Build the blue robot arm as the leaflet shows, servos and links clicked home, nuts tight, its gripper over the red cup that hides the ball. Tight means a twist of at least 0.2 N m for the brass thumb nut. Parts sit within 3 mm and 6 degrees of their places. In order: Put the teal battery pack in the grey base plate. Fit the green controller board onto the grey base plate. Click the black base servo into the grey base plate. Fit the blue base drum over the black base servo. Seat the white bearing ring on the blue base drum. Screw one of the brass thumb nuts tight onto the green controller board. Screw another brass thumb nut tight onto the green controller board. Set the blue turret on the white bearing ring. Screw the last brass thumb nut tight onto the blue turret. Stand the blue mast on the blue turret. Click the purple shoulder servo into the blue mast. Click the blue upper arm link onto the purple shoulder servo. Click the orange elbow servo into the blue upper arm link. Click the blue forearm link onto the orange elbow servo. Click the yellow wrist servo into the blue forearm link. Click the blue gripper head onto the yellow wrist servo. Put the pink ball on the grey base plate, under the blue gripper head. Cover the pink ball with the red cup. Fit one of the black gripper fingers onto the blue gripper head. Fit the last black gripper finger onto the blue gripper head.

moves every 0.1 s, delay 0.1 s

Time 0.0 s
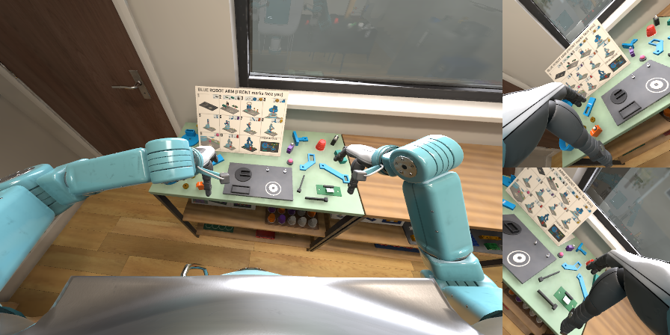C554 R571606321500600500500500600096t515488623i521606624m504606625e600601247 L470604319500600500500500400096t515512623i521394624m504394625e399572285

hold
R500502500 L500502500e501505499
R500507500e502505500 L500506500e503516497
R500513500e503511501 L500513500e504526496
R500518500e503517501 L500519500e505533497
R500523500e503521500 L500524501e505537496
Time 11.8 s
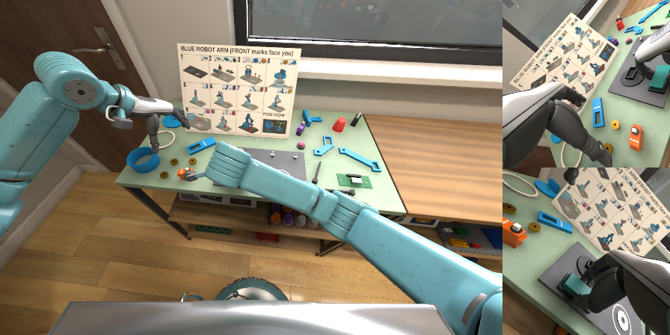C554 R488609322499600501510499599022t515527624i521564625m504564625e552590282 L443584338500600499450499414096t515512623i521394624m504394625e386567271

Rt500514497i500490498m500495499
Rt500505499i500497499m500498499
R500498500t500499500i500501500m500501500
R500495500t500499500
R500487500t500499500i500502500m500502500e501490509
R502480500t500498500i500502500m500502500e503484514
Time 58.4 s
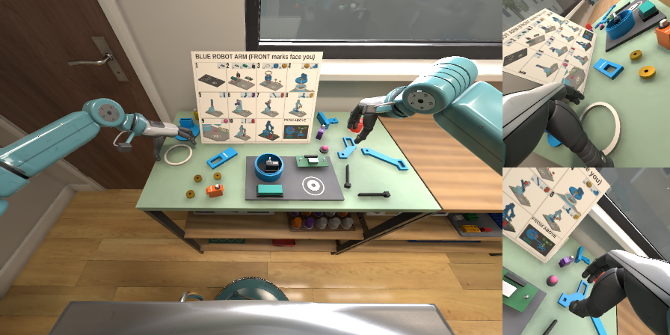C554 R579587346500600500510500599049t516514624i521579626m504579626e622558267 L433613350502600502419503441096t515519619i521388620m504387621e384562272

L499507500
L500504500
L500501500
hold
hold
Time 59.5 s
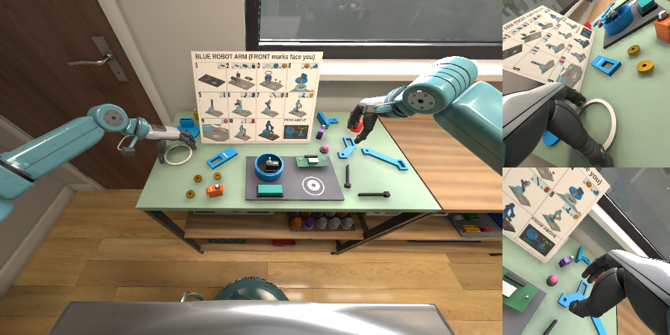C554 R579587346500600500510500599049t516514624i521579626m504579626e622558267 L433616350502600502419503441096t515513623i521395624m504394625e384563272

Li500504501m500505500
Li500506500m500505500
Lt500502499i500506500m500505500
Lt500496501i500501500m500501500
Lt500489503i500502501
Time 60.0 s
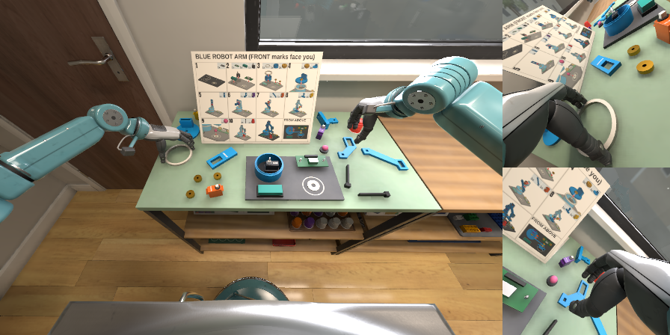C554 R579587346500600500510500599049t516514624i521579626m504579626e622558267 L433616350502600502419503441096t515512623i521402625m504401625e384563272

Lt500483504i500505502m500501500
Li500508502m500504500
Lt500486503i499510502m500506501
Li499511502
hold
Li500510502
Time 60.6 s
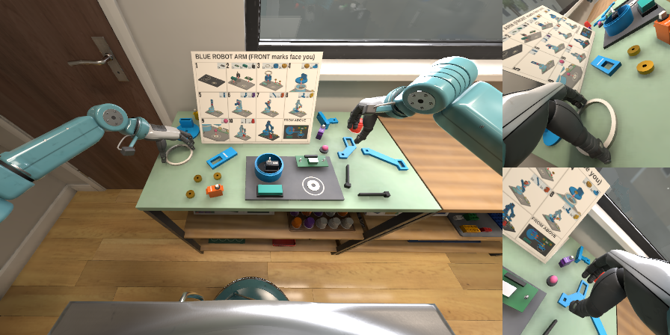C554 R579587346500600500510500599049t516514624i521579626m504579626e622558267 L433615350502600502419503441093t515508624i521400626m504400626e384563272

L500498500
L500493500
L500486500e498492502
L501479500e497488502
L509476498500501500500
L522477494500503500500
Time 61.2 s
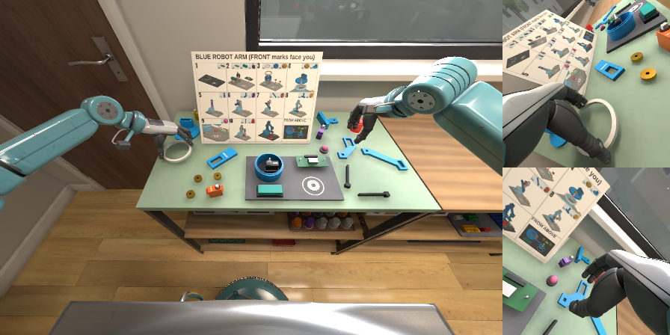C554 R579587346500600500510500599049t516514624i521579626m504579626e622558268 L435608350502600502419503441093t515508624i521400626m504400626e383559272

L537480491500505500500
L551483487500507500500
L560485485501508500500
L563487484501508500500
L563487484501508500500e524499523
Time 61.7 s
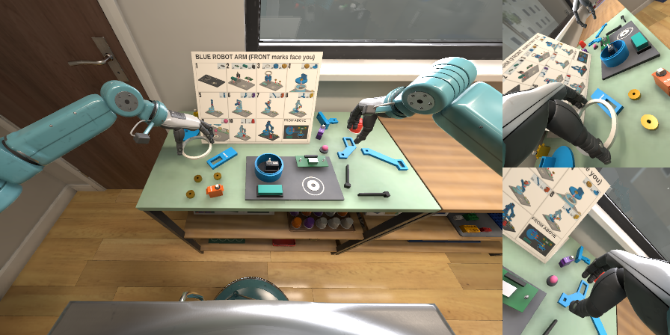C554 R579587346500600500510500599049t516514624i521579626m504579626e622558268 L461599343502600503413503452093t515508624i521400626m504400626e390559280

L563487483501508500500e528497525
L563486483501508500500
L563487484501508499500
L563487484501508500500
L563488484501508500500
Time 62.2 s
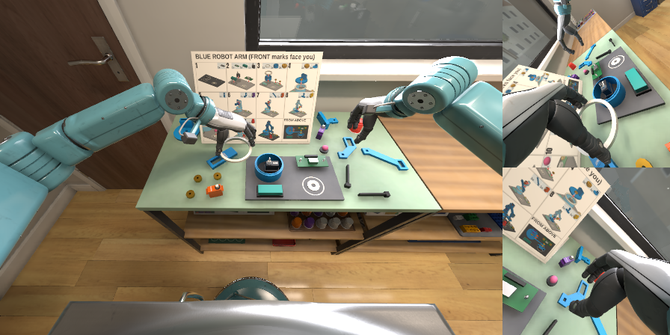C554 R579587346501600500510500599049t516514624i521579626m504579626e622558267 L495592335502600504406503465093t515508624i521400626m504400626e408558293

L555493486501507500500
L542503489500505500500
L526513493500503499500
L512521497e507508499
L503522499
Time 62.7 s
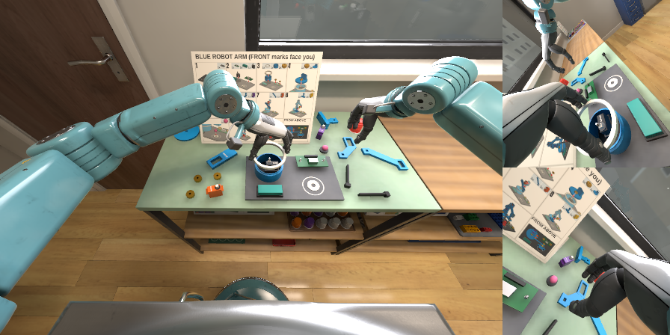C554 R579587346500600500510500599049t516514624i521579626m504579626e622558267 L514595330502600504404503473093t515508624i521400626m504400626e423559298

L500517500t501486503i499509501
L499512500
hold
hold
hold
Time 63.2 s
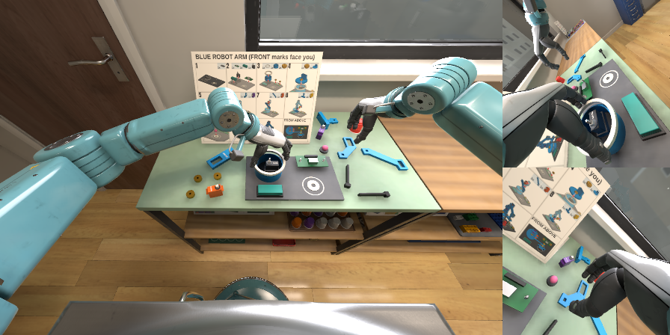C554 R579587346500600500510500599049t516514624i521579626m504579626e622558267 L514600330503600505404504473093t515508624i521400625m504400626e423562297

L501501500502500501500
L501503500503500502500
L501504499502500502500
L500504500
L500503502
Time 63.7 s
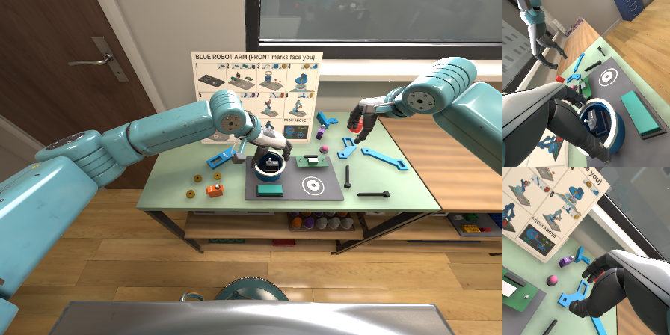C554 R579587346500600500510500599049t516514624i521579626m504579626e622558267 L514602330501600507404503473093t515508624i521400625m504400626e423562297

L500501503
L500501502499500500500
L500501501498500500500
L500502500497500500500
L500502500497500500500
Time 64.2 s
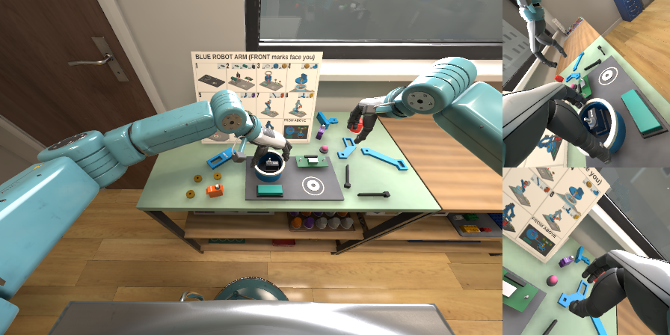C554 R579587346500600500510500599049t516514624i521579626m504579626e622558267 L514603331501600505404502473093t515508624i521400625m504400626e424562298

L500501500498500500500
hold
hold
R494498501500499501500 Lt499490502i499507501m501504500
R485496502501497501500 Lt500497501i500502501m500501500
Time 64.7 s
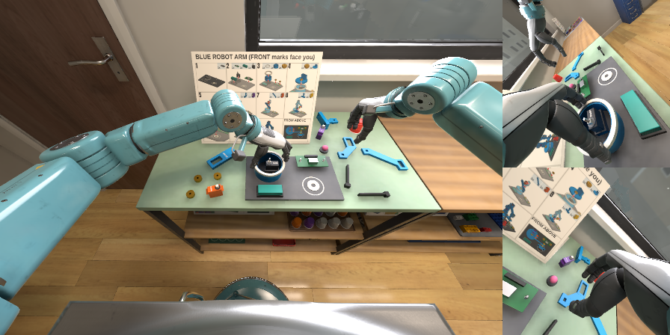C554 R578587347500600500510500600049t516514624i521579626m504579626e621558268 L514603331501600503404501473093t515509624i521400625m504400626e424562298

R471495504501493502500 L500499500t500501500i500499500m500499500
R457497505501489503500 L500495500i500499500m500499500
R446499505501486504500 L499486500t500501500i500498500m500498500
R440501504501485505500 L497477500t500502499i500498500m500497500
R441503501501485505500 L492470499500500498500t500505498i500494498m500494499
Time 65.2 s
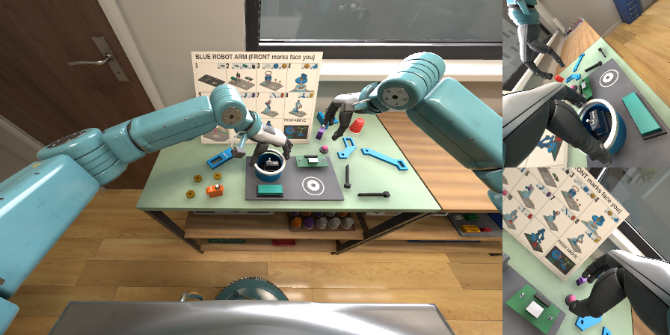C554 R555586349494600501490498599049t516514624i521579626m504579626e612562278 L514597331501600503404501473096t515511623i521397625m504397626e424560298

R445504498500485505500 L486467498500500496500t500506497i500493496m500492497
R452504497499487504500e480505515 L478467499500499494500t500504498i500494497
R462504497499489504500 L475472499500499493500
R478502498 L482484500
R493501499500498501500 L493495500
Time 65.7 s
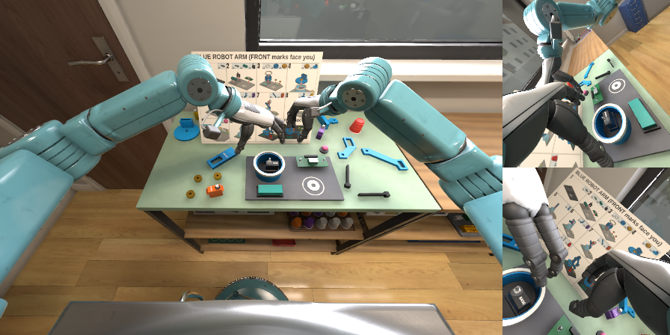C554 R532587347487599498470498595049t516514624i521579626m504579626e602565285 L505583330510599504405511472096t515517621i521390622m504389623e413556296

hold
L501500500
hold
R500500500t499498500i499503500m500496498
Rt500490501i498511501m500483489
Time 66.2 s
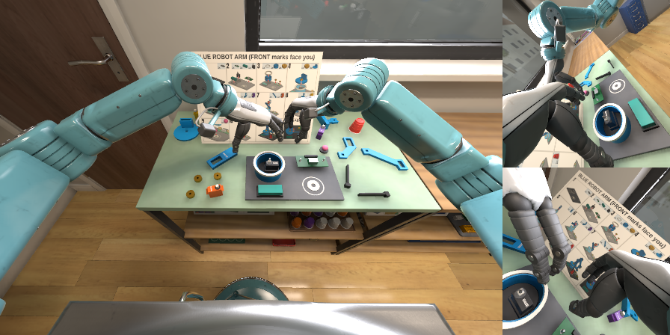C554 R532587347487599499469497595049t515514624i521580626m504578625e602565285 L504583330510599503405510472096t515517621i521390622m504389623e413556296

Rt500481500i496518500m501469471
Rt500478499i495518499m502473462
Rt500483498i496515497m502485464
hold
hold
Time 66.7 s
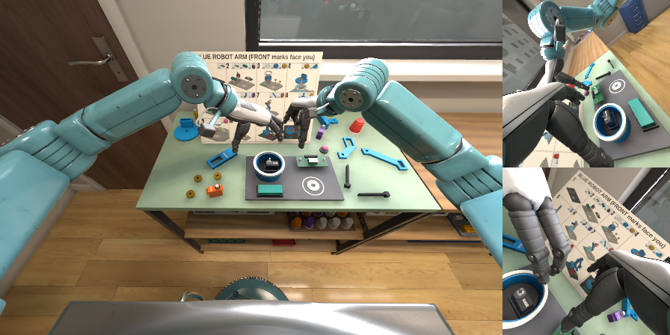C554 R532588347487599499469497595070t515489623i515604624m506544578e602565285 L504583330510599503405510472096t515517621i521390622m504389623e413556296

Rm500500497
R499500500500499500500t500506501i500498500m500500498 L499499500
R490501498500497501500t500512501i500493501 L488493500500499497500
R479503496499494502500t500515501i500488501 L474485500500499493500
R470505495499491502500t500513500i500491499 L464481500500499491500
R466505494499489502500t500511500i500494499 L460479501500498491500e463497479
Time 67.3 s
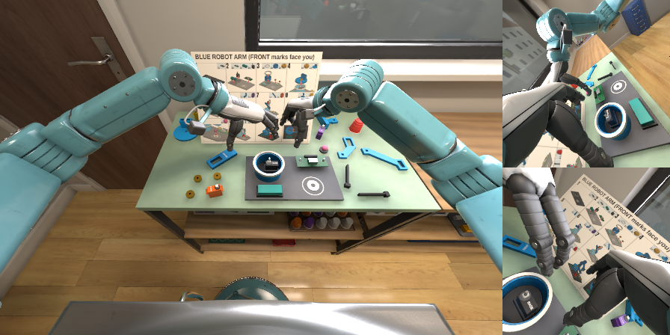C554 R526588346486599497464498593051t516502624i515592627m506544574e598566287 L497579330516599504406516471096t515517621i521390622m504389623e404556291

R457507490499486502500t500506500i500493499 L457477502501498491500e462495476
R447509486500483502500t500504500i500495500 L453475502501498491500
R440510484501481501500i500496500 L454475504501497492500
R440511482501481499500t500506500i500495500 L459476505502497494500
R440510481503482498500t499500500i500499500 L466478506502497496500
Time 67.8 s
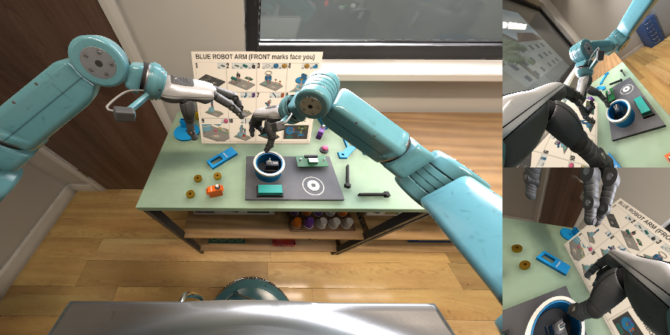C554 R500593340485599492438497579038t515510624i515584625m506544574e581569293 L475566331531595507411532467096t515517621i521390622m504389623e386554278

R440510480504482497500t500499500 L470478506502497497500
R440510479504481496500t500498500i500501500e455495509 L473477506503496498500
R441510478505481495500 L474475506503496498500
R444512478505483495500 L471468506503495496500
R448514479505484495500e457488503 L467462507504494495500
